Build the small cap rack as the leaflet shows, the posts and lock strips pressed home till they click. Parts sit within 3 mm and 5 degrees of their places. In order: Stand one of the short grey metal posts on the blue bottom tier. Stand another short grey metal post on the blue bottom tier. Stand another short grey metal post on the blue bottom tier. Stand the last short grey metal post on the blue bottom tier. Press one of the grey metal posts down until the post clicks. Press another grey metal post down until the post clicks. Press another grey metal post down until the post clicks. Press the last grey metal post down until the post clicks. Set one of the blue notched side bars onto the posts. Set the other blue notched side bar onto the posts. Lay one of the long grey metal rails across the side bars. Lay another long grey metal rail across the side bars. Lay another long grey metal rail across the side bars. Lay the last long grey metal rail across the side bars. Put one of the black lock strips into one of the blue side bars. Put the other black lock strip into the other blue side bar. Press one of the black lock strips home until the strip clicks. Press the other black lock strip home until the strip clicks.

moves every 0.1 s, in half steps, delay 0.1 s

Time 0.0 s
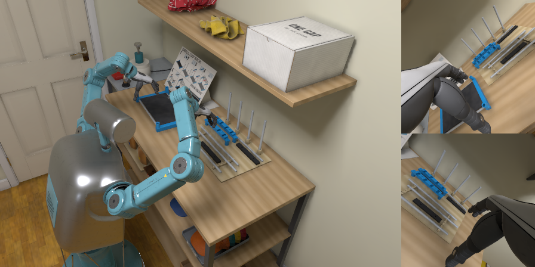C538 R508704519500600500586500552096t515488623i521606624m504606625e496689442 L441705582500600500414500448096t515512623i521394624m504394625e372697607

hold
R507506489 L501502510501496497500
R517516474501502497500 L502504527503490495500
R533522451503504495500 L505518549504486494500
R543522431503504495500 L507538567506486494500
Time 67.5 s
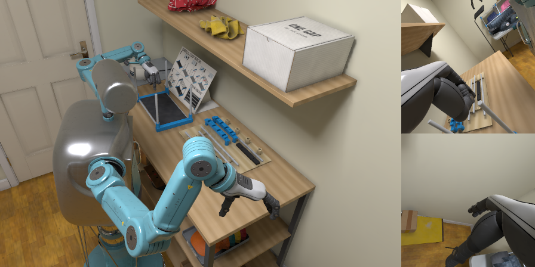C538 R535652368509600500600491498096t515488623i521606624m504606625e474669362 L449709609518594472430532564000t522456582i517453624m506456575e368682601

L503516501
L500510500
Li500498501
hold
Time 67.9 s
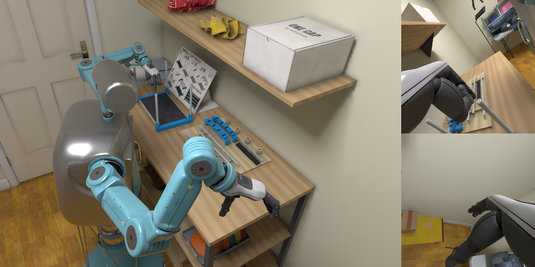C538 R535652368509600500600491498096t515488623i521606624m504606625e474669362 L449711609518594471430533564000t521456581i518454624m506456575e369683602

hold
L500506500
L502514499
L502520499
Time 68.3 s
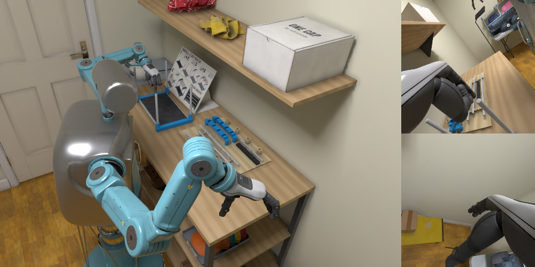C538 R535652368509600500600491498096t515488623i521606624m504606625e474669362 L449712609518594471430533564000t521456580i518452625m506456575e369683601

L501522497
L500522500
L499522503
L499524503
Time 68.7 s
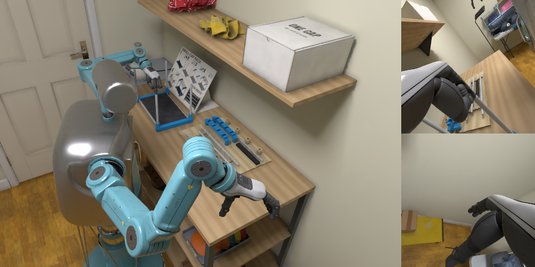C538 R534652368509600500600491498096t515488623i521606624m504606625e474669362 L449715609519594471430533563000t521456580i517451625m506456575e368683601

L499528504
L499532504
L499536504i500505498
L501534502i500503499
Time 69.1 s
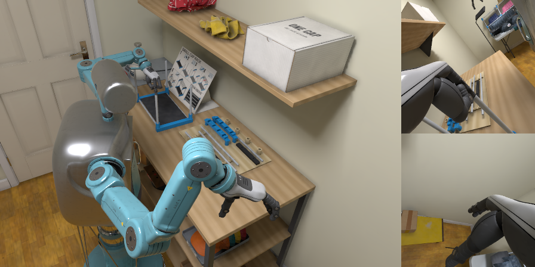C538 R534652368509600500600491498096t515488623i521606624m504606625e474669362 L449716609520594470431534563000t521456580i517451625m506456575e368684601

L501536504
Li500501500
hold
hold
L499514503
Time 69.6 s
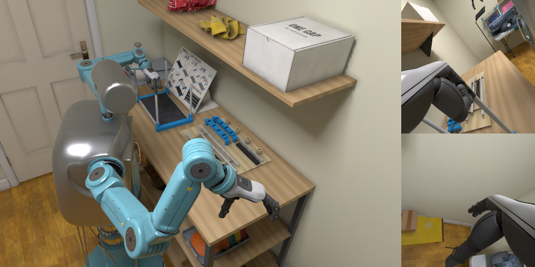C538 R534652368509600500600491498096t515488623i521606624m504606625e474669362 L449716609520594471431534563000t521456580i517452625m506456575e368684601

L499492503
L500470500501498502500
L498452501500492500500
L489448512500482500500i500499500
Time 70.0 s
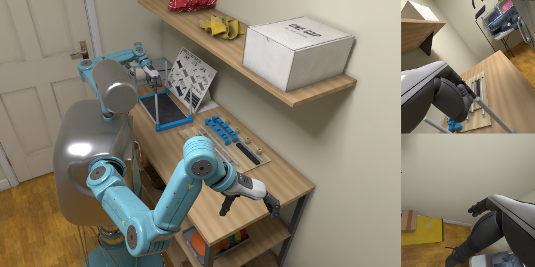C538 R535652369509600500600491498096t515488623i521606624m504606625e475669362 L449711609519594472429533562000t521456580i517454624m506456575e368683601

L481454527500472500500
L470464550500466500500e474502479
L460474566500464500500e477508480
L453482576500462500500e486516490
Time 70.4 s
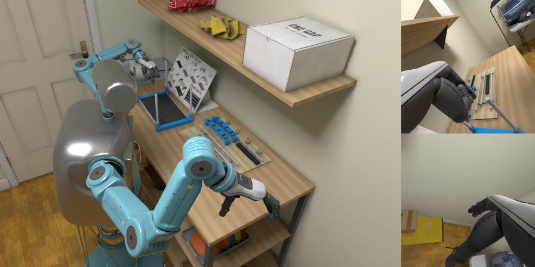C538 R535652368509600500600491498096t515488623i521606624m504606625e474669362 L445703617524594476418533547000t521456580i518455624m506456575e364682598

L451488583500462500500e489520491
L449494590500462500500
L448498591500464500500
L446500591500464500500
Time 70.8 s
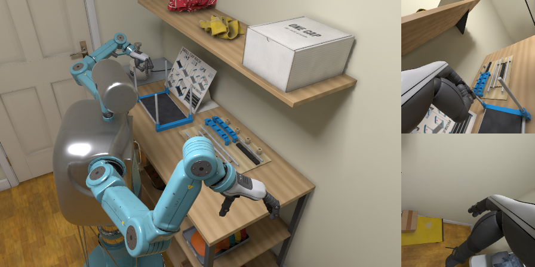C538 R534652368509600500600491498096t515488623i521606624m504606625e474669362 L433701637530594483408533519000t521456580i518455624m506456575e362684596

L448502591503464501500
L448504593503462501500
L449504590501462502500
L451508588500462500500
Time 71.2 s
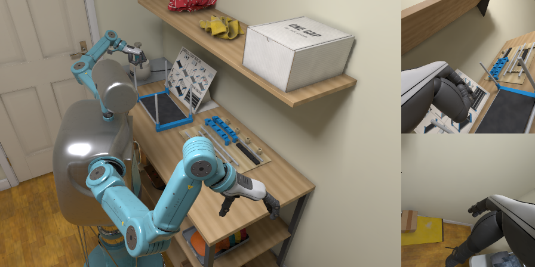C538 R535652368509600500600491498096t515488623i521606624m504606625e474669362 L423701655533594491406533497000t521456580i518455624m506456575e363684597

L454510584502462499500
L455512582503462501500
L457514579501464502500
L461520574501464502500e521492514
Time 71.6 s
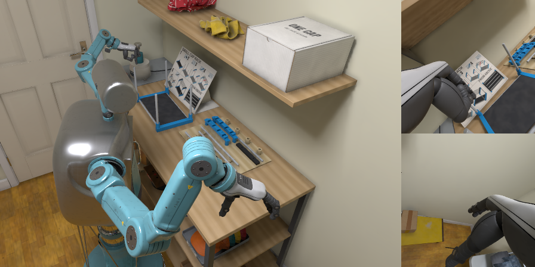C538 R534652368509600500600491498096t515488623i521606624m504606625e474669362 L412704675535594501411533469000t521456580i518455624m506456575e369683601

L467528566503464501500
L478532547503470501500
L486534528502478499500
L494522513500488500500
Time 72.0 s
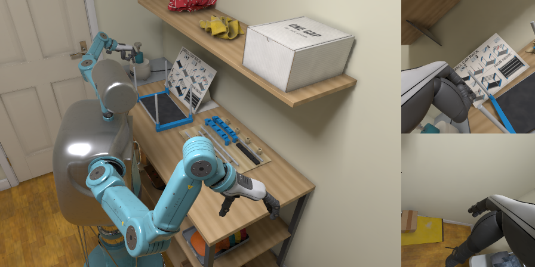C538 R535652368509600500600491498096t515488623i521606624m504606625e474669362 L407710685533594509420533451000t521456580i518455624m506456575e369684602

hold
hold
hold
L500508500
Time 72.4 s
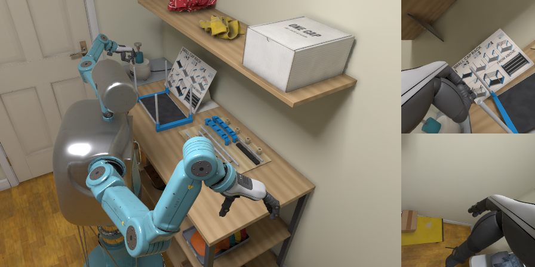C538 R535652368509600500600491498096t515488623i521606624m504606625e474669362 L407711686533594509420533449000t521456580i518455624m506456575e369684602

L500514500
L500520500
L500524500
L500524500
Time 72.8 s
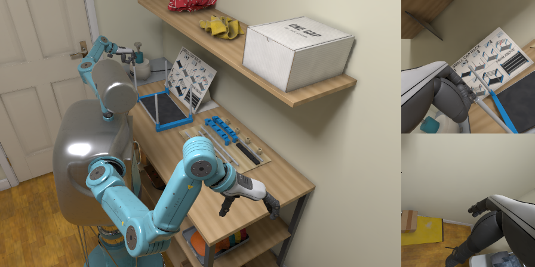C538 R535652368509600500600491498096t515488623i521606624m504606625e474669362 L407715686533594509420533449000t521456580i518455624m506456575e369687602

L500522500
L498524501501500502500
L499530503i499498501
L497534503
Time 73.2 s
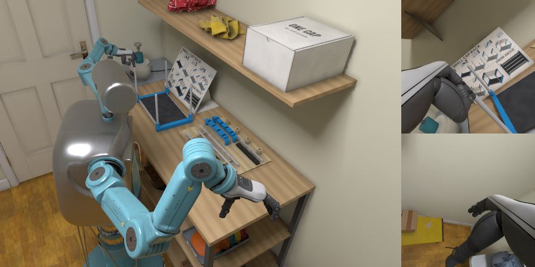C538 R535652368509600500600491498096t515488623i521606624m504606625e474669362 L407716685535593511421535450000t521456580i517453624m506456575e368688601

L497538505i499498501
L498540507
L500542506
Li500501500
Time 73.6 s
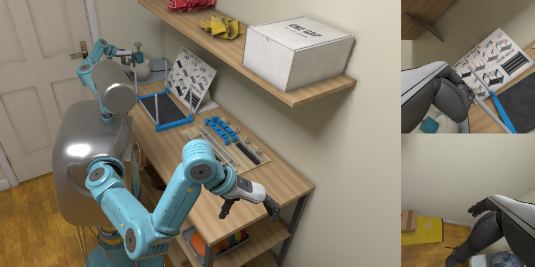C538 R534653367509600501600491498096t515488623i521606624m504606625e474669362 L406716685536593511422536450000t521456580i517450625m506456575e367689601

L501542508i500502499
hold
Li500501500
hold
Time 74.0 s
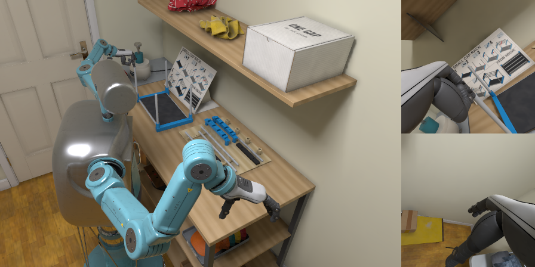C538 R535653367509600500600491498096t515488623i521606624m504606625e474669362 L407716685536593511422537450000t521456580i517452625m506456575e368689601

L500530506
L501510508i500502499
L503488510i501503499
L504468505497500505500i500502499
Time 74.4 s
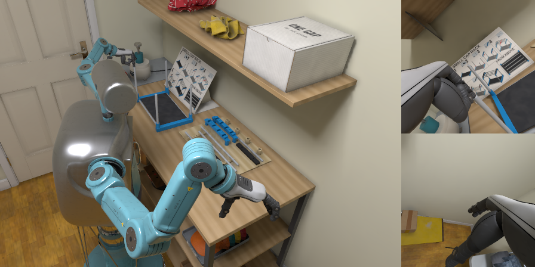C538 R535652368509600500600491498096t515488623i521606624m504606625e474669362 L407715686533594510420534450000t521456580i517453624m506456575e368687602

L497458497498498507500
L488472489499500511500
L487490492499500511500i500499501
Le496486495
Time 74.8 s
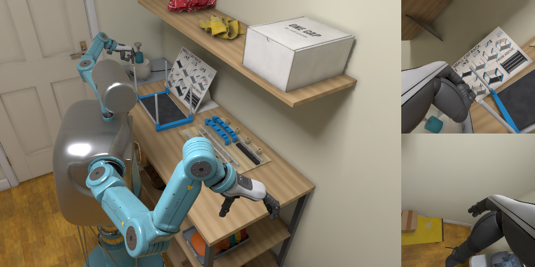C538 R534652368509600500600491498096t515488623i521606624m504606625e474669362 L405709685527596509419528449000t521456580i517453624m506456575e368682601

L497500499
hold
hold
hold
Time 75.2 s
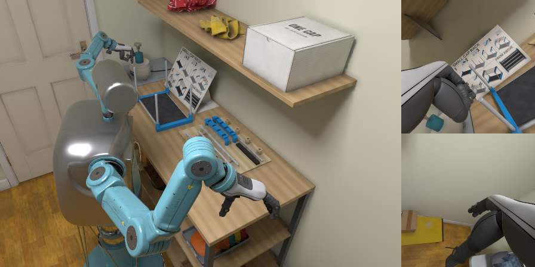C538 R535652368509600500600491498096t515488623i521606624m504606625e475669362 L404709684527596509419528449000t521456580i517452624m506456575e368681601

hold
L500502500
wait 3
Lt500500502i499497501
Lt499502518i499483504m499500511
Lt497519538i500468504m499487533
Lt495542540i502454500m499457547
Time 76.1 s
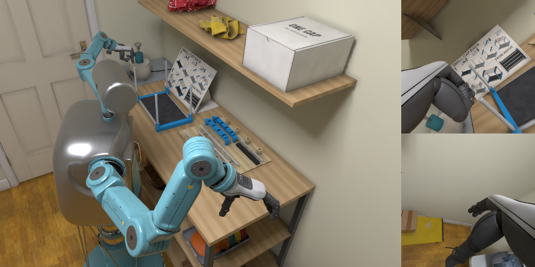C538 R535652368509600500600491498096t515488623i521606624m504606625e475669362 L404709684527596509419528449000t520458599i516436628m505456589e368681601

Lt495552525i505463498m500442538
Li504475497m501457517
Lt499519498i505484496m501474501
Lt500507498m501489499
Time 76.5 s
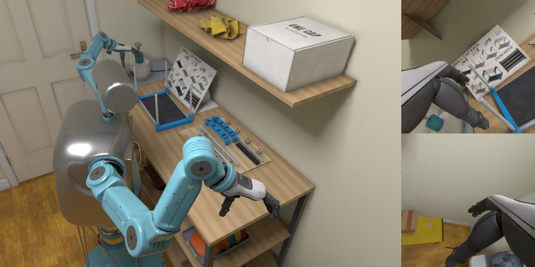C538 R535652368509600500600491498096t515488623i521606624m504606625e474669362 L404709684527596509419528449094t515509624i521399626m506400626e368681601

hold
hold
Lt500501500
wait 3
L503500501499500504500t500495501i500508501m500506500
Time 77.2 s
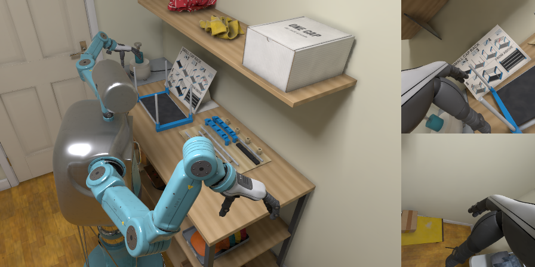C538 R535652368509600500600491498096t515488623i521606624m504606625e474669362 L404709684527596509419528449096t515512623i523394624m506394625e368681601

L508498504497500511500t500489501i500514501m500511500
L511496503497500516500t500489501i500514501m500512500
L513496502497500518500t500487500i500512500m500512500
L509504501499500515500t500488500i500512500m500512500
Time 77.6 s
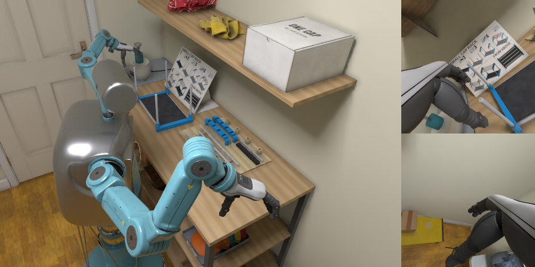C538 R535652368509600500600491498096t515488623i521606624m504606625e474669362 L406709685517598508416518448076t515499624i523410626m506407625e370678602

L506516500499500511500t500488500i500511500m500512500
L503516501t500488500i500511500m500512500
Lt500489500i500512500m500512500
Lt500490500i500512500m500512500
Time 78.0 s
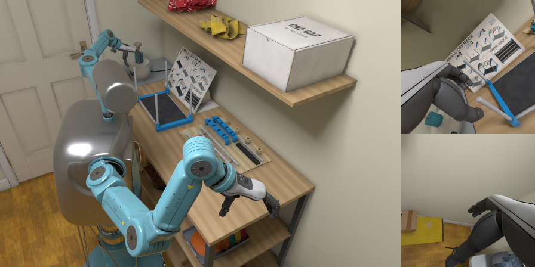C538 R535652368509600500600491498096t515488623i521606624m504606625e474669362 L406711685512599507416514448046t515485624i523425626m506422625e371677602

Lt500491500i500506500m500511500
Lt500492500i500504500m500505500
Lt500497500m500503500
hold
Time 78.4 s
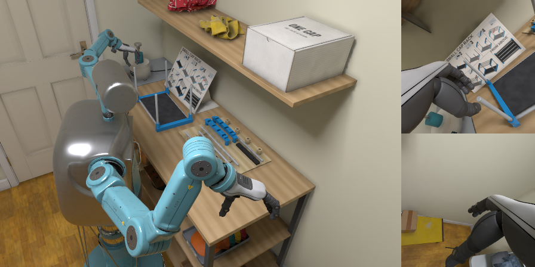C538 R535652368509600500600491498096t515488623i521606624m504606625e474669362 L406711685512599507416514448028t515476624i523433626m506432626e371677602

L500498500t500496499i500503499m500504499
Lt500498500i501500500m500501500
Li500499500
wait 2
L500510500
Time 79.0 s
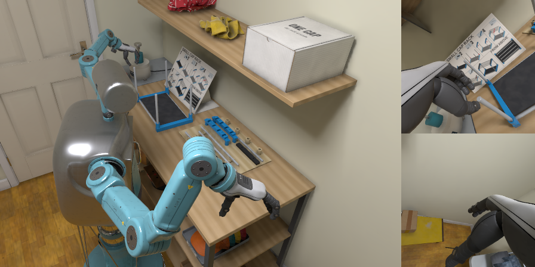C538 R535652368509600500600491498096t515488623i521606624m504606625e474669362 L406711685512599507416514448026t515474624i524433625m506433625e371677602

L500522500
L500536500
L502546499501500502500
L500546500
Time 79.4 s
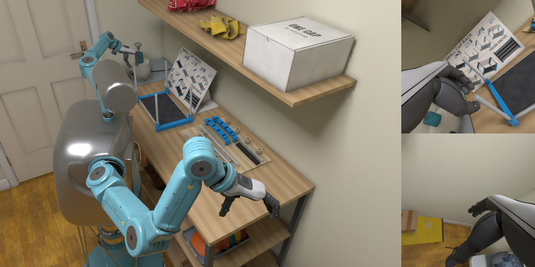C538 R535652368509600500600491498096t515488623i521606624m504606625e474669362 L406717685512599507416514448026t515474624i523432625m506433625e370681602

L499538498
L499526498
L500518500
hold
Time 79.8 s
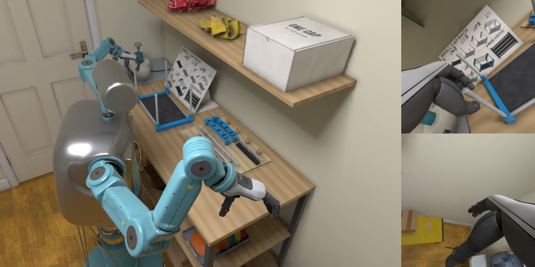C538 R534652368509600500600491498096t515488623i521606624m504606625e474669362 L407724685512599508415514448026t515474624i523432625m506433625e369683602

hold
hold
Lt500495500i500505500m500505500
hold
Lt500495500i500505500m500505500
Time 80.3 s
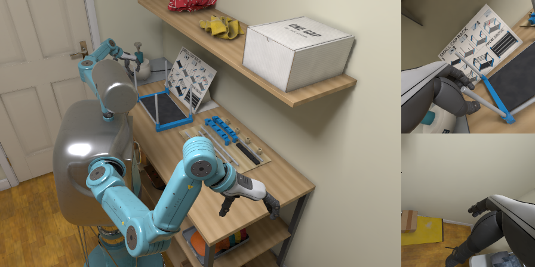C538 R535652368509600500600491498096t515488623i521606624m504606625e474669362 L407724685512599508415514448021t515472625i523435626m506435626e369684602

Lt500495500i500506500m500505500
Lt500496500i500505500m500505500
Lt500495500i500506500m500506500
Lt500495500i500501500m500506500
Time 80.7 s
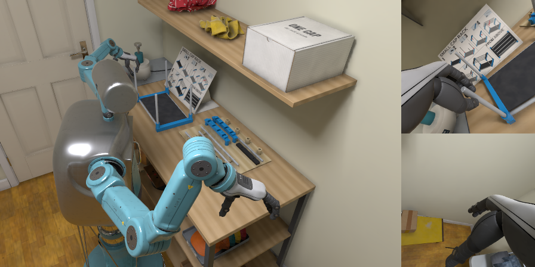C538 R535652368509600500600491498096t515488623i521606624m504606625e474669362 L407724685512599508415514448011t515467625i524440626m506441626e369684602

Lt500495500m500506500
Lt500497499i500504499m500502499
Lt500491497i499509498m500504497
Lt501488495i498510497m500506496
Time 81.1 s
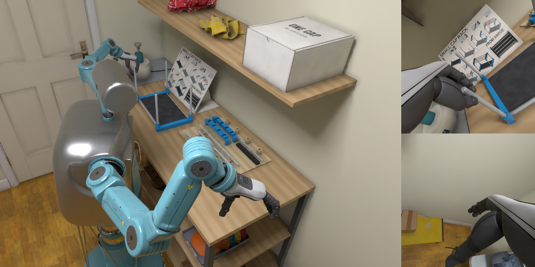C538 R535652368509600500600491498096t515488623i521606624m504606625e474669362 L407724685512599508415514448005t516463625i524441626m506445626e369684602

hold
Lt501487496i498510497m500507497
L497496499t501487496
L497494499m499507497
L500492500t502485494i498510496m499508496
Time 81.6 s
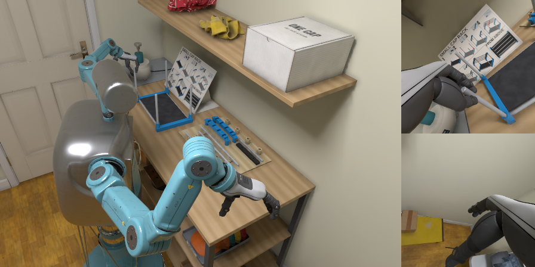C538 R535652369509600500600491498096t515488623i521606624m504606625e474669362 L406724685512599507415514448003t515463624i525443626m507446626e369683602

L500492500t502483494i497511496
Lt502481493
hold
Lt502482493i497512495
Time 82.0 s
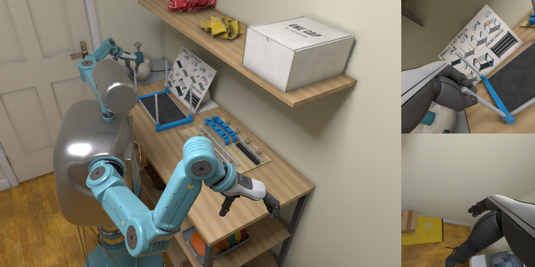C538 R535652368509600500600491498096t515488623i521606624m504606625e474669362 L407724685512599507415514448002t516462624i524443626m506446625e369683602

hold
hold
hold
hold
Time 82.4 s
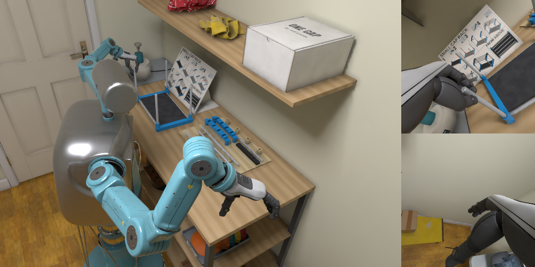C538 R535652368509600500600491498096t515488623i521606624m504606625e474669362 L407724685512599508415514448002t516462624i525443626m506447625e369683602

L500498500
L499500498
L499502498
L499504498t501486495i498509496m499505497
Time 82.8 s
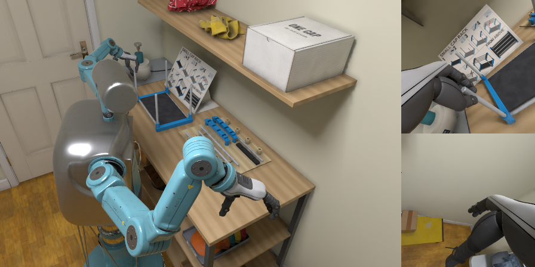C538 R535652369509600500600491498096t515488623i521606624m504606625e475669362 L406724685512599508416514448002t516462624i524443626m506447625e369683601

L500502500t500495499i499503499m500502499
Lt500501500i500499500m500499500
Lt500501500i500499500m500499500
Lt500502500i500498500m500498500
